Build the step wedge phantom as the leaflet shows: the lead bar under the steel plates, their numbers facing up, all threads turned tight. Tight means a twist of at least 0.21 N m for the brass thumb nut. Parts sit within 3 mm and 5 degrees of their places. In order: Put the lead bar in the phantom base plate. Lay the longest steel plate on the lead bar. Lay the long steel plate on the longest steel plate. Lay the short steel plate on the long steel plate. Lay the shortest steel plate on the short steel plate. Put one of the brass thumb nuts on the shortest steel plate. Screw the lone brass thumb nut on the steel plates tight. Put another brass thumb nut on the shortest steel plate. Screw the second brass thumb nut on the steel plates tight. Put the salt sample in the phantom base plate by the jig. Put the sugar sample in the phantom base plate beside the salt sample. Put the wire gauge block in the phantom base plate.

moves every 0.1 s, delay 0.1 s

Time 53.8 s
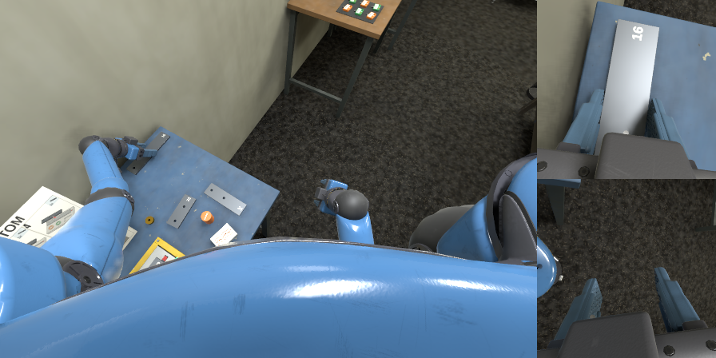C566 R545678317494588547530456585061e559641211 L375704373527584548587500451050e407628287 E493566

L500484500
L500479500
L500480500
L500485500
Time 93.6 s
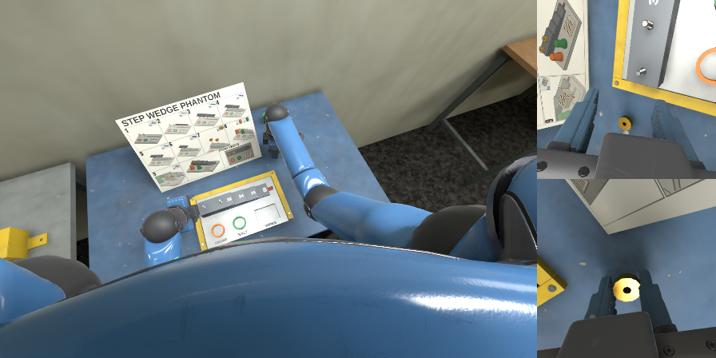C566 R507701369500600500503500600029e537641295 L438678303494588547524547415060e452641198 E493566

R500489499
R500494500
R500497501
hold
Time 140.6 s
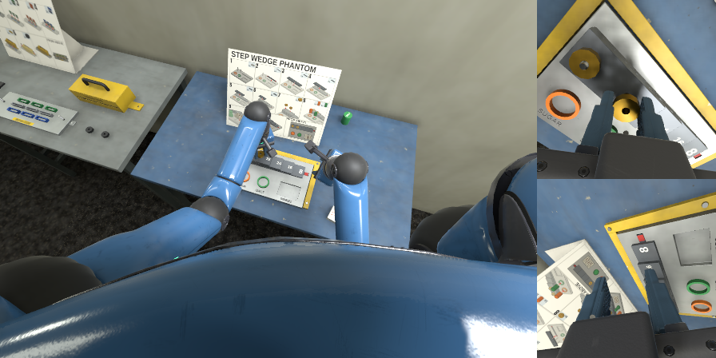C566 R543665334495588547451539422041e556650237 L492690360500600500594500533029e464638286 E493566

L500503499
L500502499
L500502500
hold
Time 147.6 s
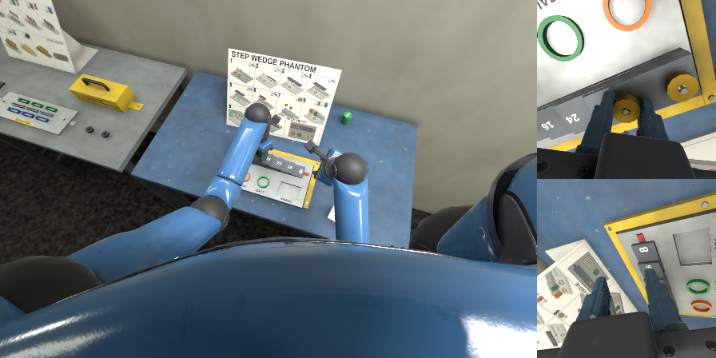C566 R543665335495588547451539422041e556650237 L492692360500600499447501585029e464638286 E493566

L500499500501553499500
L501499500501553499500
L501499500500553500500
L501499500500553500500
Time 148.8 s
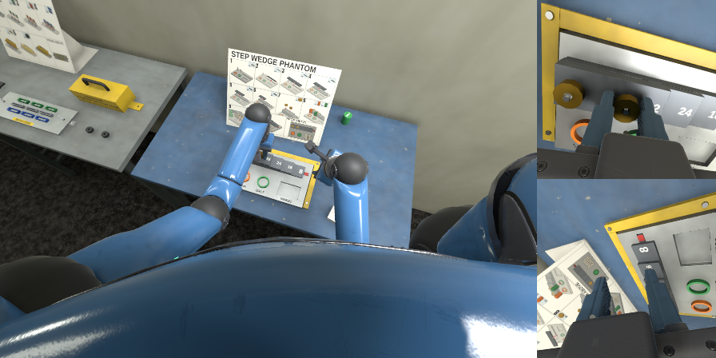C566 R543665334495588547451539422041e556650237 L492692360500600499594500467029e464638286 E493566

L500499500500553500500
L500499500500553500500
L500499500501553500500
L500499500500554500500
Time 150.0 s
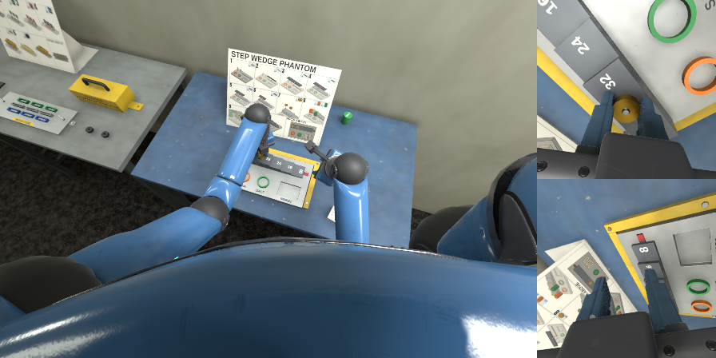C566 R543665334495588547451539422041e556650237 L492692360500600499405500467029e464638286 E493566

L500499500501530499509
L501499500500511500500
L501499500500502500500
L500500500
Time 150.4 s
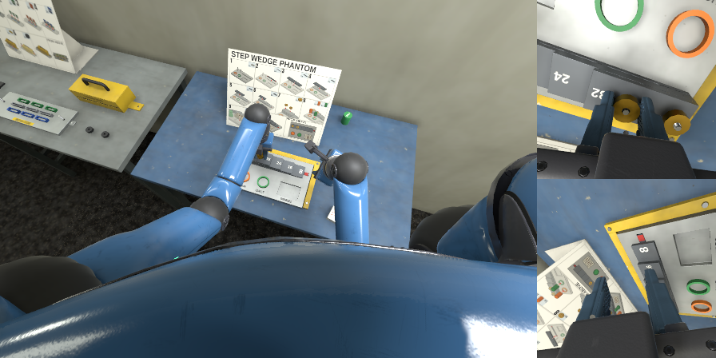C566 R543665335495588547451539422041e556650237 L492692360500600500401500515034e464638286 E493566

hold
L500500499500496500500
L500500499500477500500
L500500500500457500500
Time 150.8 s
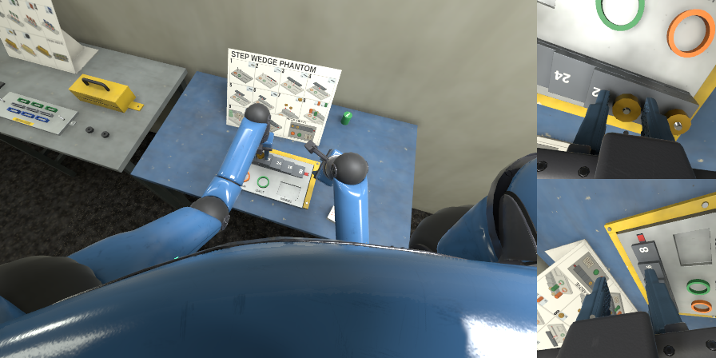C566 R543665334494588547451539422041e555650236 L492692360500600500401500512038e463638286 E493566

L500500500500449500500
L500499500499448500500
L500499500499448500500
L500500500500448500500
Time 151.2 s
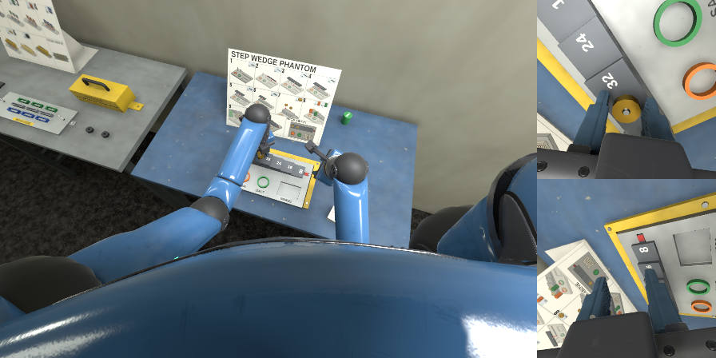C566 R543665335494588547451539422041e556650237 L493692360501600500418500443038e463638286 E493566

L500500500500447500500
L500500500500447501500
L500499500499448501500
L500499499499448500500
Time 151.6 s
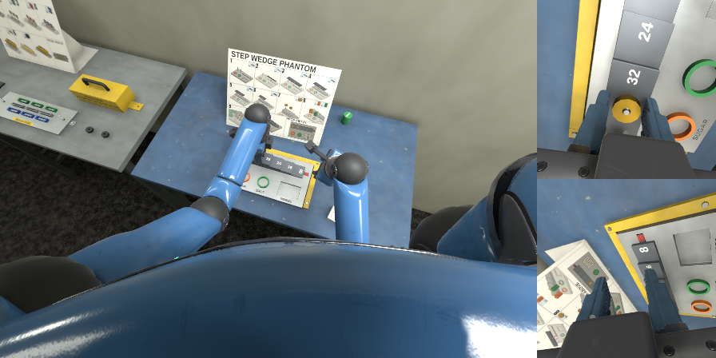C566 R543665335495588547451539422041e556650237 L492692360500600500485500401038e464638286 E493566

L500500500500448500500
L500500500500448500500
L500500500500447500500
L499500499500447500500
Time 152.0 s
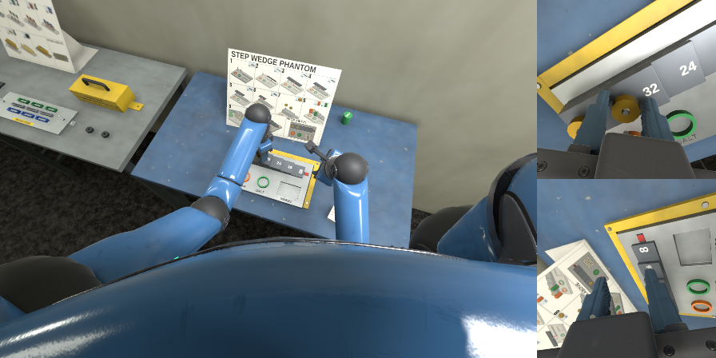C566 R543665334494588547451539422041e556650236 L493692360500600500561500421038e464638286 E493566

L500500499499448500500
L500499500499448500500
L500499500500448500500
L500500500500448500500
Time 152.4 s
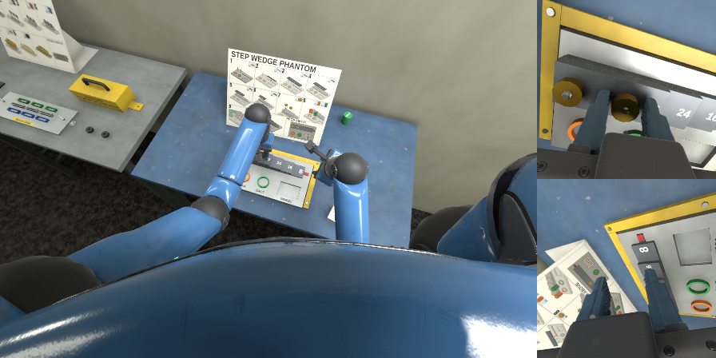C566 R543665335495588547451539422041e556650237 L492692360500600499599499490038e464638286 E493566

L500500500500447500500
L500500500500447500500
L500500500499448500500
L500500500499448500500
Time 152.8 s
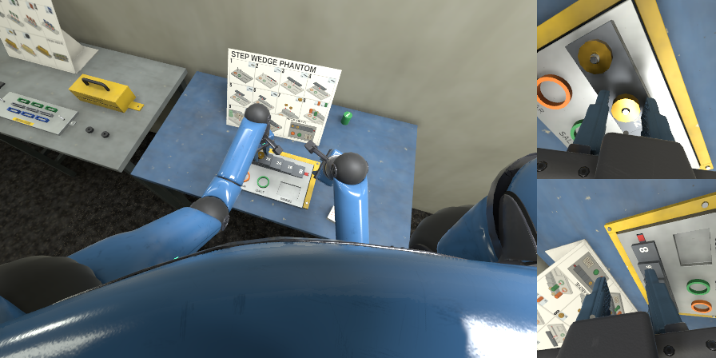C566 R543665335495588547451539422041e556650237 L492692360501600500575500566038e463638286 E493566

L500499500500447501500
L500499499500448501500
L500500499500448500500
L500500500500447500500
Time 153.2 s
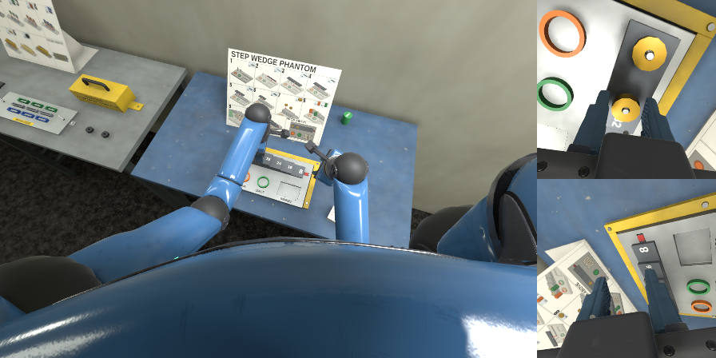C566 R543665334495588547451539422041e556650236 L492692360500600499505501600038e464638286 E493566

L500500500500448500500
L500500500500451500477
L500500500500466500500
L500499500500483500500
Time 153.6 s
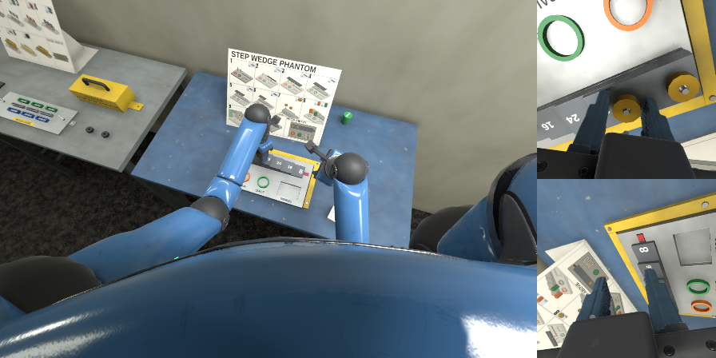C566 R543665335495588547451539422041e556650237 L492692360501600500432501573038e463638286 E493566

L500499500500494500500
hold
hold
L500500500500500500500
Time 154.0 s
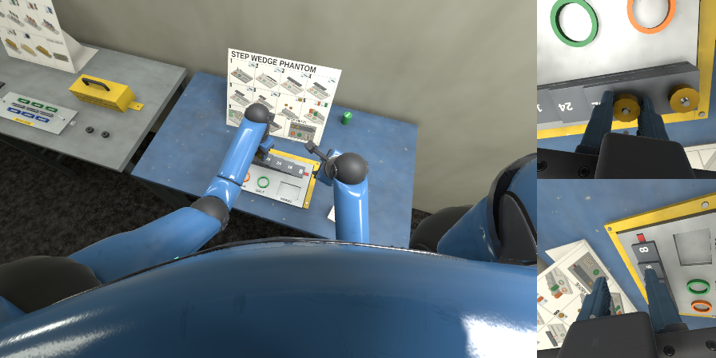C566 R543665334495588547451539422041e556650236 L492692360501600500422501562029e463638286 E493566

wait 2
L500500500500523500500
L500499500500546500500
L500499500500552500500
L500499500500552500500
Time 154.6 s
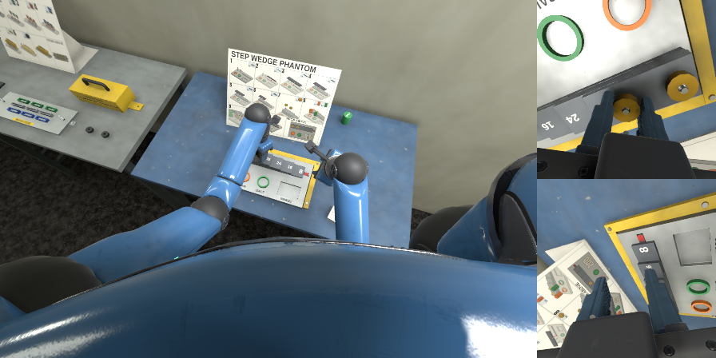C566 R543665334494588547451539422041e556650237 L492692360500600499448501585029e464638286 E493566

L500499500501553499500
L500499500501554499500
L500499500500553500500
L500499500501553500500
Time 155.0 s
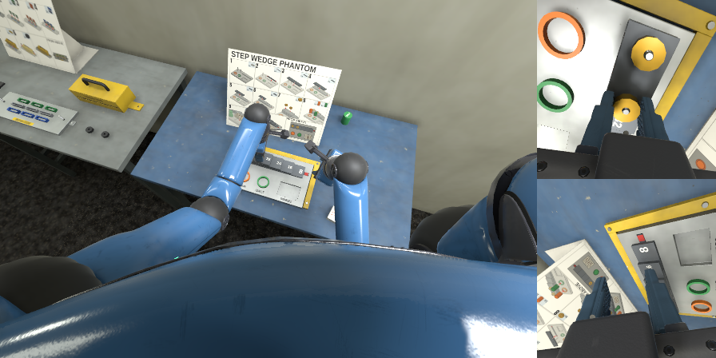C566 R543665334494588547451539422041e556650236 L492692360501600500527500596029e463638286 E493566

L500499500501553500500
L500499500500553500500
L500500500500553500500
L500500500501553500500
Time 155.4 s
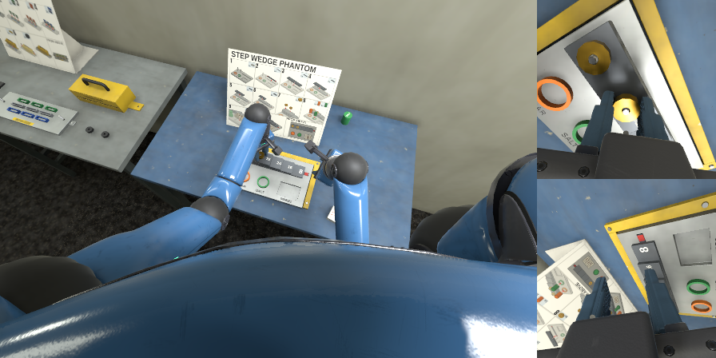C566 R543665334494588547451539422041e556650237 L492692360500600499589500546029e464638286 E493566

L500500500501553500500
L500500500500554500500
L500500500500553500500
L500500500500553499500
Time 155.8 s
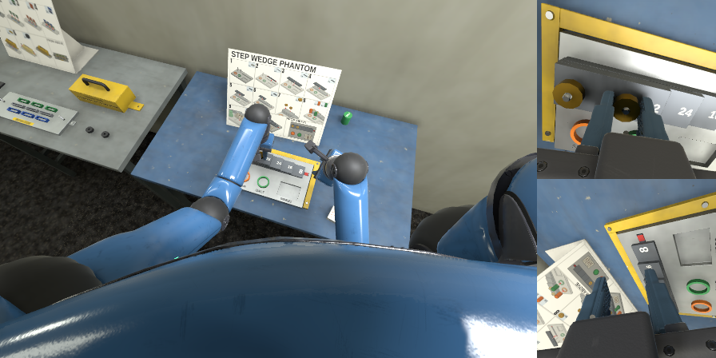C566 R543665335495588547451539422041e556650237 L492692360500600500594500466029e464638286 E493566

L500500500500553499500
L500499500501553500500
L501499500501553500500
L501500500500554500500
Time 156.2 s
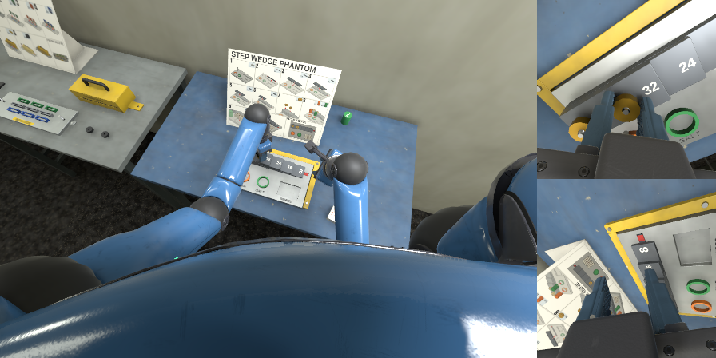C566 R543665334494588547451539422041e556650237 L492692360501600500540500408029e463638285 E493566

L501500500501554500500
L500500500501553499500
L500500500500553499500
L500500500501553500500
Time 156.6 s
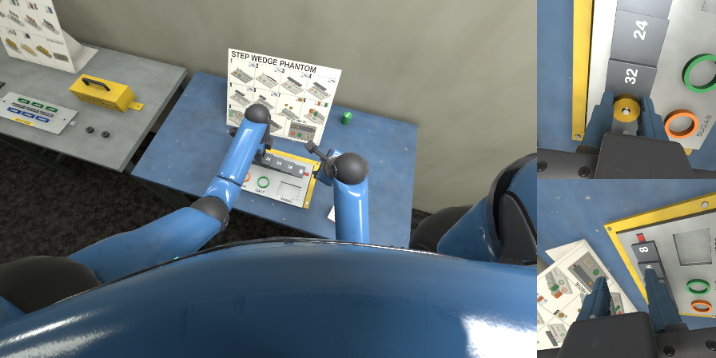C566 R543665335495588547451539422041e556650237 L492692360501600500459500409029e463638286 E493566

L501500500501553500500
L501500500501553500500
L501500500500553499500
L500500500500550499510
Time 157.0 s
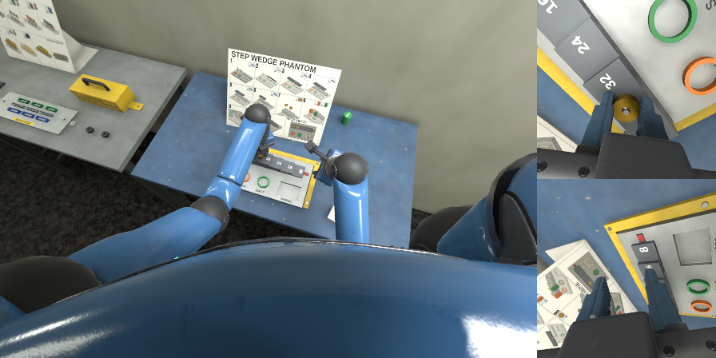C566 R543665335495588547451539422041e556650237 L492692360500600500406500467029e464638286 E493566

L500500500500530499509
L500499500500510500500
hold
hold
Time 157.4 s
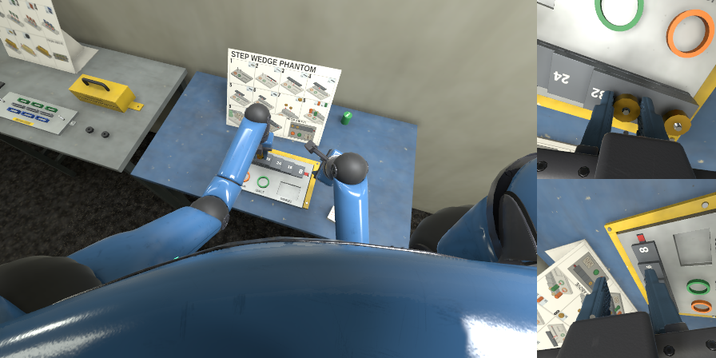C566 R543665335494588547451539422041e555650237 L492692360500600499401500515035e463638286 E493566

hold
L500500499500496499500
L500500499500477500500
L500500500500457500500
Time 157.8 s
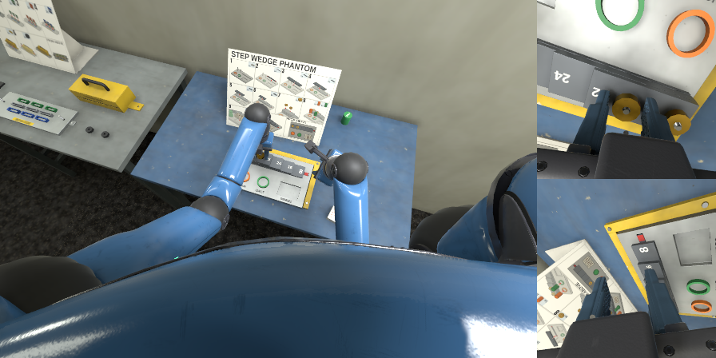C566 R543665334494588547451539422041e556650237 L492692360501600499401501512038e463638286 E493566

L500500500500450500500
L500500500500448500500
L500500500500447500500
L500500500499448500500
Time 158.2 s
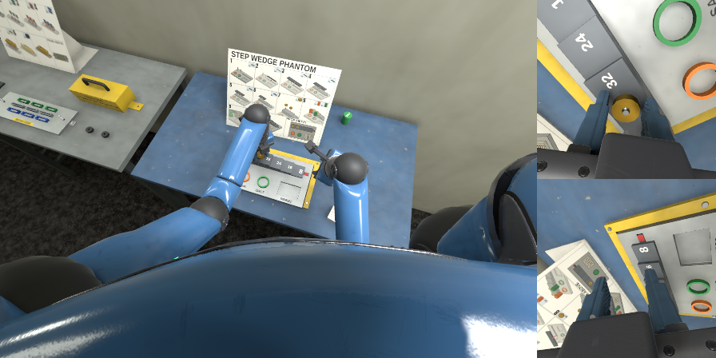C566 R543665334494588547451539422041e556650237 L492692360501600500418501443038e463638285 E493566

L500499500499448500500
L500499500499447501500
L500500500500447501500
L500500500500448500500
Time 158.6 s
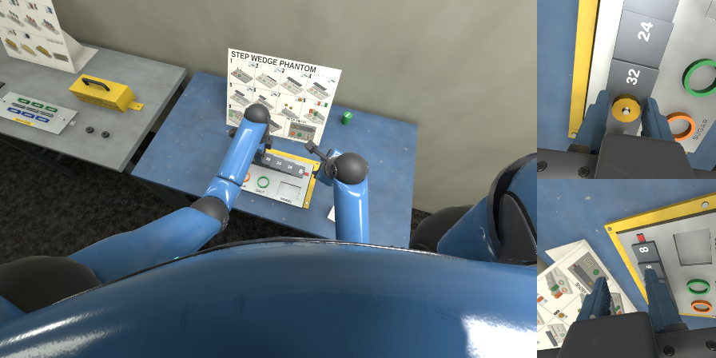C566 R543665335495588547451539422041e556650237 L492692360501600500485500401038e463638286 E493566

L500500499500448500500
L500499500499448500500
L500500500499447500500
L500500500500447500500
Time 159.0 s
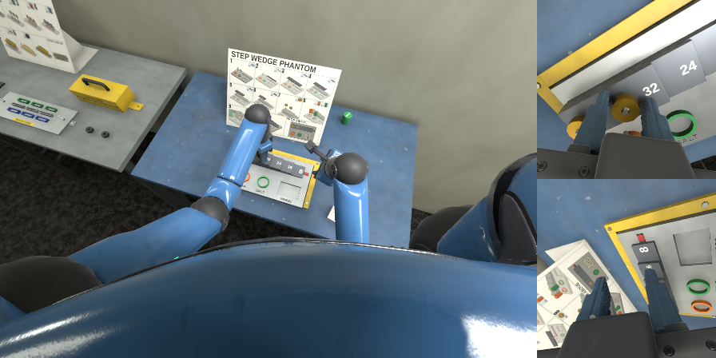C566 R543665335495588547451539422041e556650237 L492692360500600500561500421038e464638286 E493566

L500500500500448500500
L500499500500448500500
L500499500500447500500
L500500499499448500500
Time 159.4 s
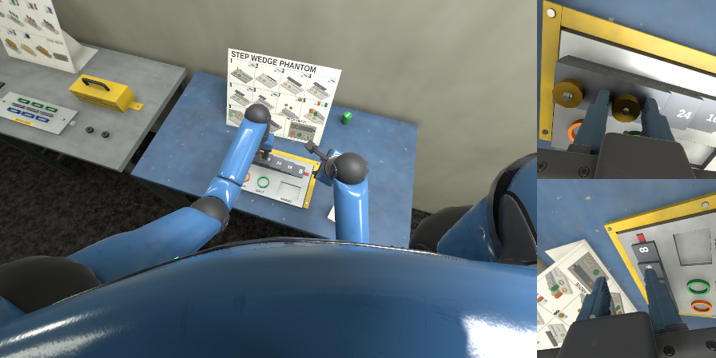C566 R543665334495588547451539422041e556650237 L492692360500600500600500490038e463638285 E493566

L500500499499448500500
L500500500500447500500
L500500500500448500500
L500500500500448500500
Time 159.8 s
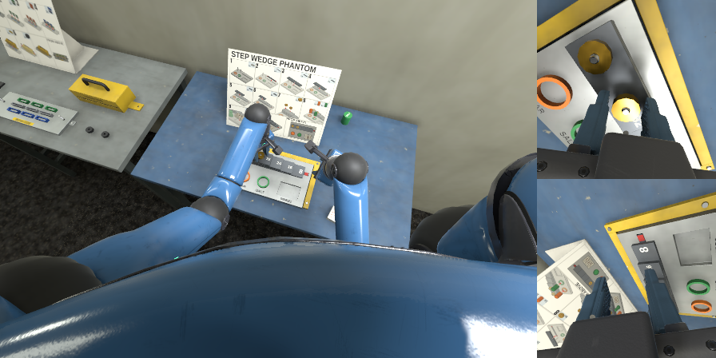C566 R543665334495588547451539422041e556650237 L492692360500600500576500565038e464638286 E493566

L500499500500447500500
L500499500500447500500
L500500500499448500500
L500500500499448500500
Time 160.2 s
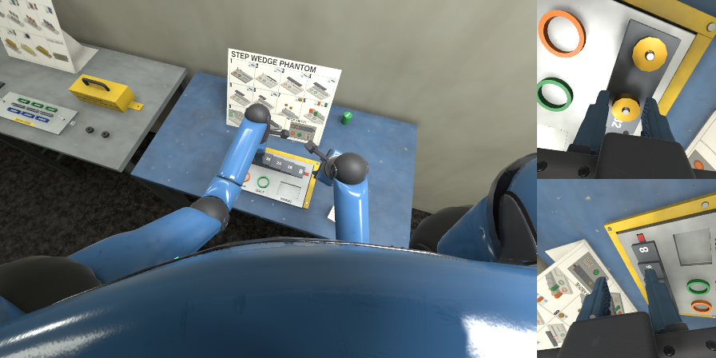C566 R543665335494588547451539422041e556650237 L492692360501600500504500600038e463638286 E493566

L500500500500447500500
L500500500500451500477
L500499499500467500500
L500499500500483500500
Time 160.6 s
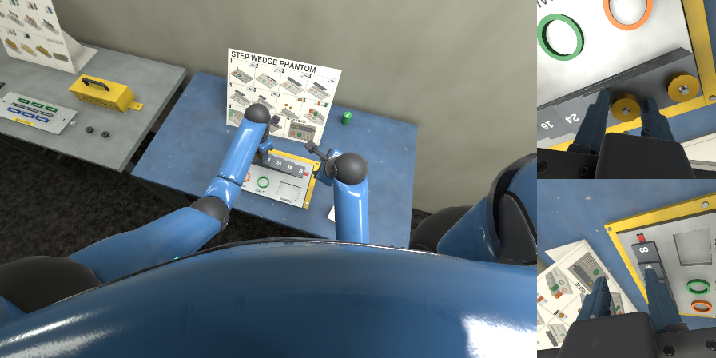C566 R543665334494588547451539422041e556650236 L492692360501600499432501573038e463638286 E493566

L500500500
L500500500500499500500
hold
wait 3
L500500500500523500500
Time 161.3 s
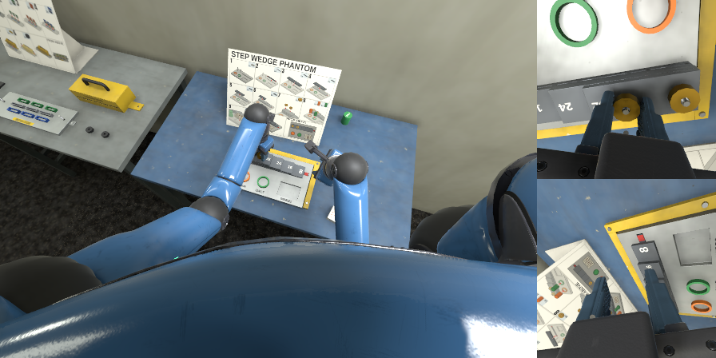C566 R543665335494588547451539422041e556650237 L492692360501600500422501562029e463638286 E493566

L500500500500545500500
L500500500501552500500
L500500500501553500500
L500500500501553500500
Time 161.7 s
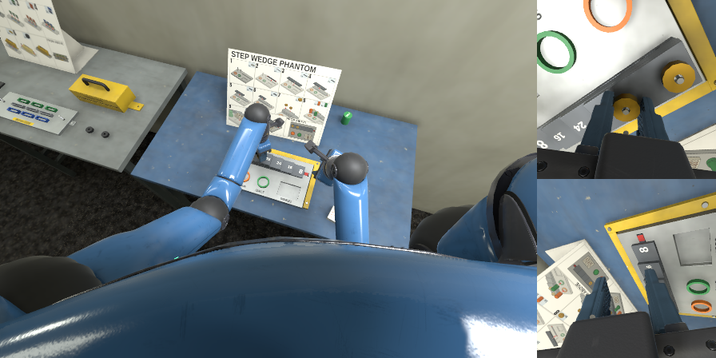C566 R543665335494588547451539422041e556650237 L492692360501600499465501594029e463638286 E493566

L500500500501553500500
L500500500501553500500
L500500500501553500500
L500500500501553499500
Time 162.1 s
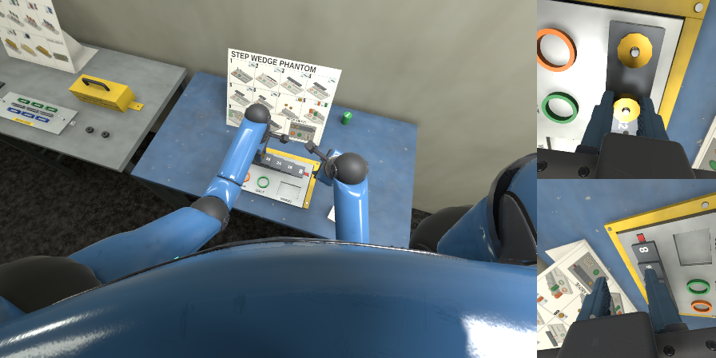C566 R543665335494588547451539422041e556650237 L492692360500600500545500589029e463638286 E493566

L500500500501553499500
L500500500501553500500
L500500500501553500500
L500500500501554499500
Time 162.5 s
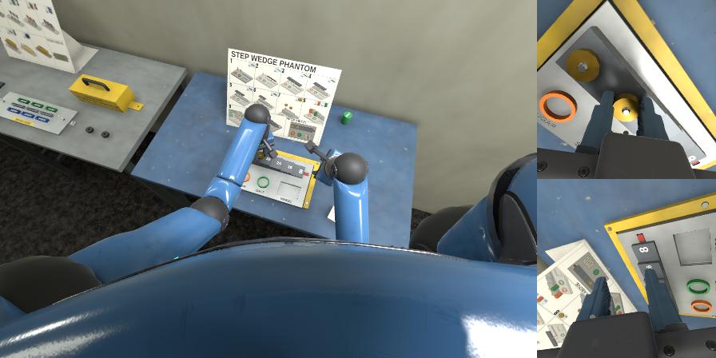C566 R543665335494588547451539422041e556650237 L492692360501600500596499528029e463638285 E493566

L500500500501553499500
L500500500500553500500
L500500500500553500500
L501500500501553500500
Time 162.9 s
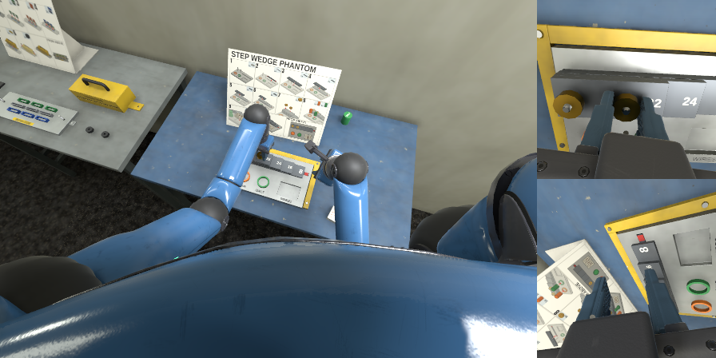C566 R543665335495588547451539422041e556650237 L492692360501600500586499448029e463638285 E493566

L501500500501553500500
L501500500501553500500
L501500500501553500500
L501500500501553500500
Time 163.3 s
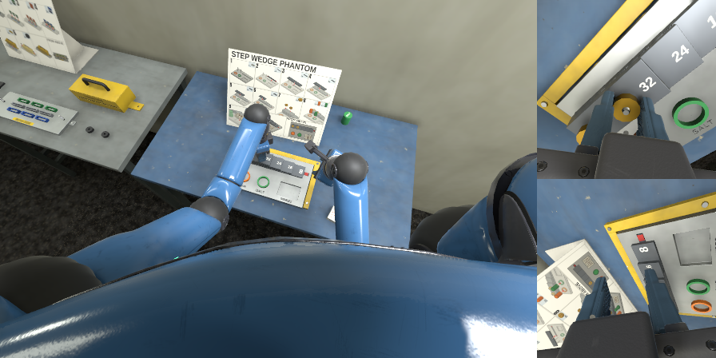C566 R543665334495588547451539422041e556650237 L492692360501600500521499402029e463638285 E493566

L501500500501554499500
L501500500501554499500
L500500500501553500500
L500500500501553500500
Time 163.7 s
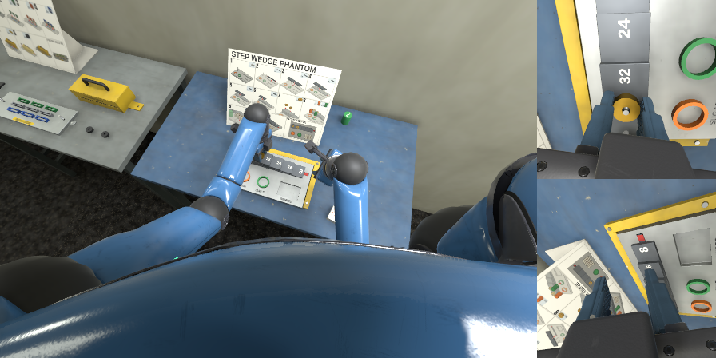C566 R543665334495588547451539422041e556650237 L492693360501600499442500419029e463638286 E493566

L501500500501553499500
L501500499501553499500
L501500499501549499510
L500500499500530499509
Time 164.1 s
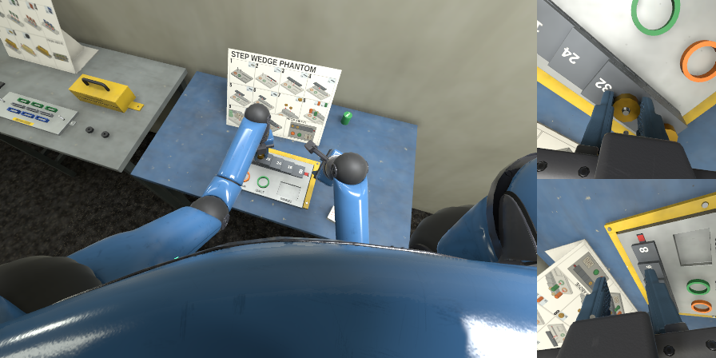C566 R543665334495588547451539422041e556650236 L492693360500600499401500487029e464638286 E493566

L500500499500510499500
hold
L500500500500496500500
L500500501500478500500
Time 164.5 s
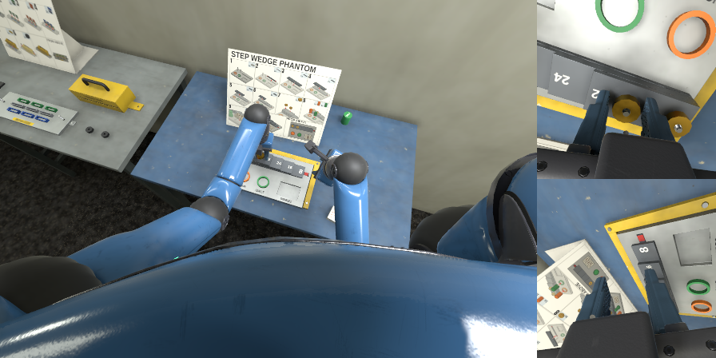C566 R543665335494588547451539422041e555650237 L492693360501600499401501514038e463638286 E493566

L500500501500458500500
L500499500499449500500
L500499499499447500500
L500500500500447500500
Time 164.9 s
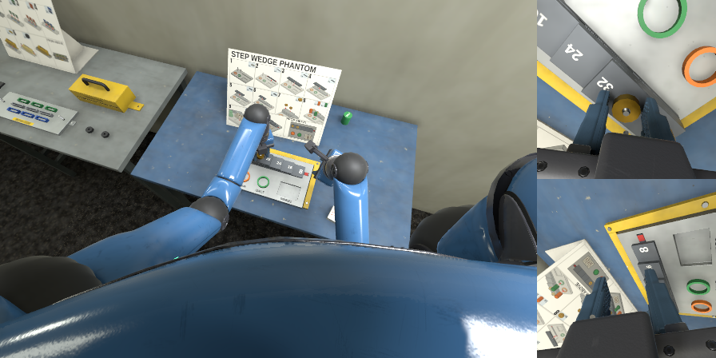C566 R543665334495588547451539422041e556650236 L492693360501600499408501461038e463638286 E493566

L500500500500448501500
L500500500499448500500
L500500500499448500500
L500500500499448500500
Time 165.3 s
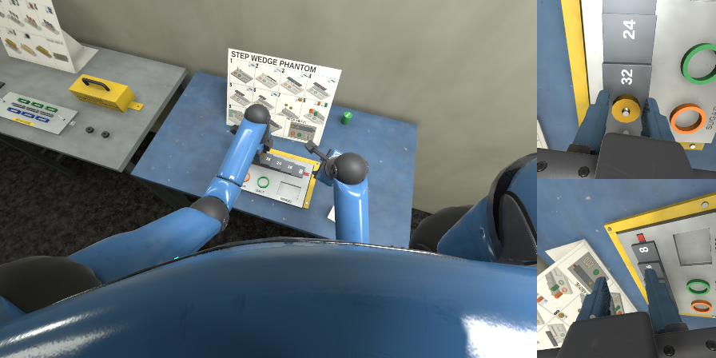C566 R543665335494588547451539422041e556650237 L492693360501600500465500406038e463638285 E493566

L500499500499447500500
L500499500500447500500
L500500500500448500500
L500500499499448500500
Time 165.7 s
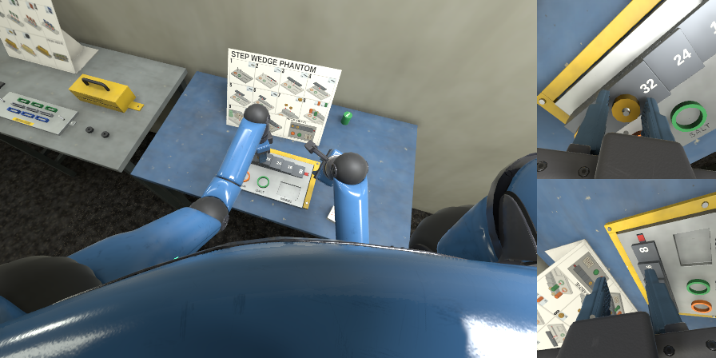C566 R543665334494588547451539422041e556650236 L492693360501600500544500410038e463638285 E493566

L500500500499447500500
L500500500499447500500
L500500500499448500500
L500499500500448500500
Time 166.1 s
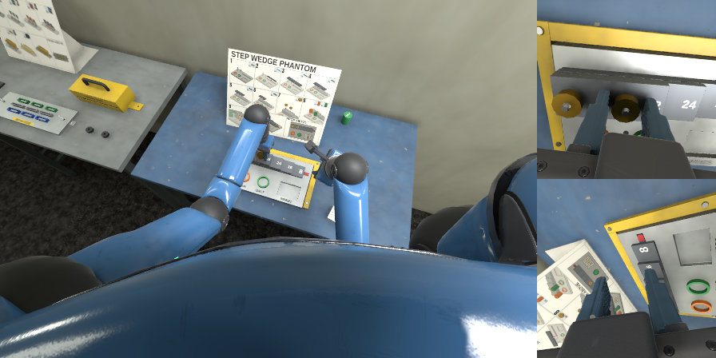C566 R543665335495588547451539422041e556650237 L492693360501600500596499471038e463638285 E493566

L500499500500448500500
L500500499499448500500
L500500500499447500500
L500500500500447500500
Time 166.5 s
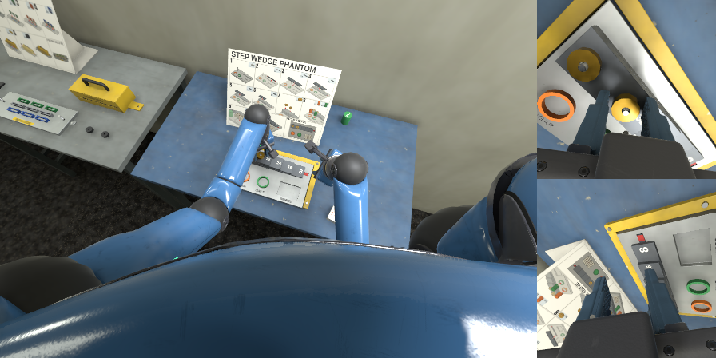C566 R543665335495588547451539422041e556650237 L492693360501600500587499549038e463638285 E493566

L500500500500448500500
L500499500499448500500
L500499500499448500500
L500500500500448500500
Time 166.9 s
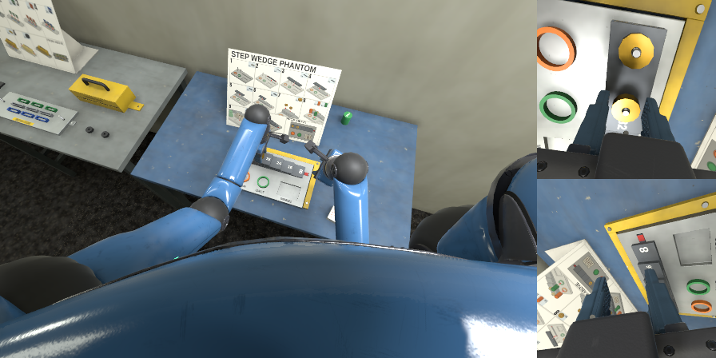C566 R543665334495588547451539422041e556650237 L492693360501600500524500597038e463638286 E493566

L500500499500447500500
L500500499499448500500
L500500500499451500477
L500499500500466500500
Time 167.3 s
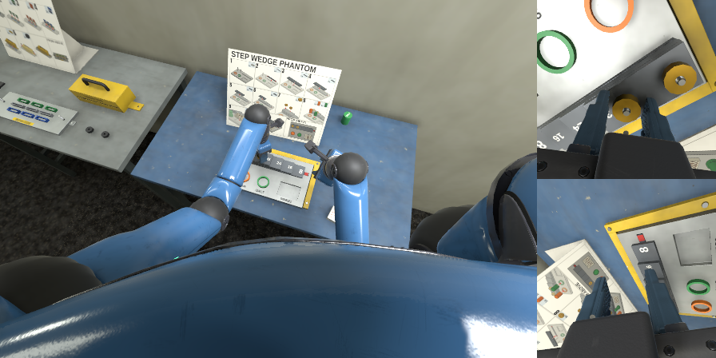C566 R543665335494588547451539422041e556650237 L492693360501600500446501584038e463638286 E493566

L500499500500483500500
L500500500500494500500
hold
hold
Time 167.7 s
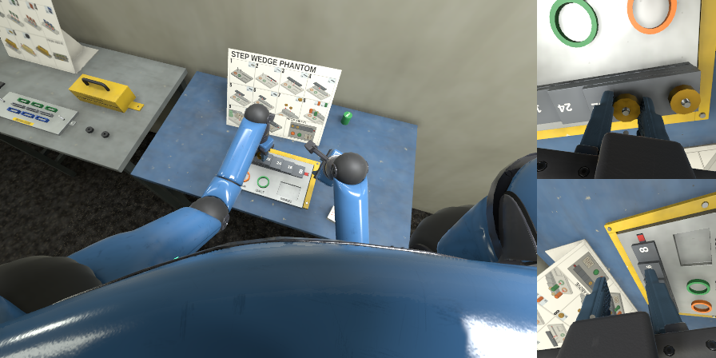C566 R543665334495588547451539422041e556650237 L492693360501600500421501562029e463638286 E493566

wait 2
L500500500500522500500
L500500500500545500500
L500500500501552500500
L500500500501552500500
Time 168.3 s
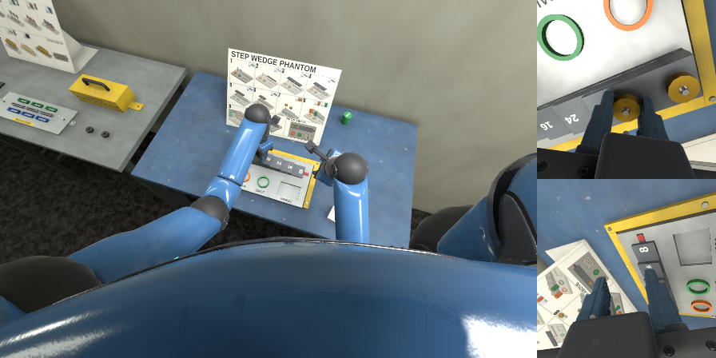C566 R543665335495588547451539422041e556650237 L492693360501600499447501585029e463638286 E493566

L500500500501552500500
L500500500501552500500
L500500500501552500500
L500500500501552500500
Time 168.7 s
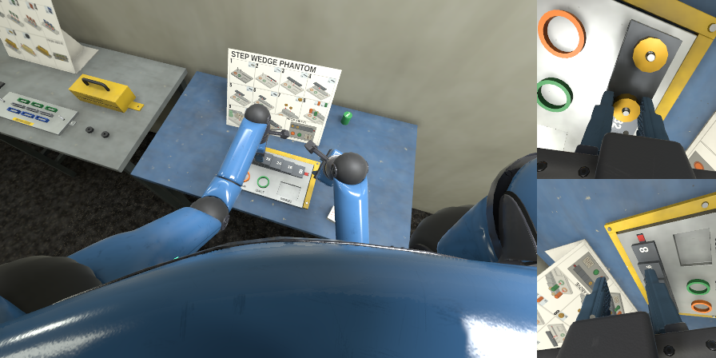C566 R543665334494588547451539422041e556650237 L492693360500600500524500597029e463638286 E493566

L500500500501552500500
L500500500500552499500
L500500500500552499500
L500500500501552499500
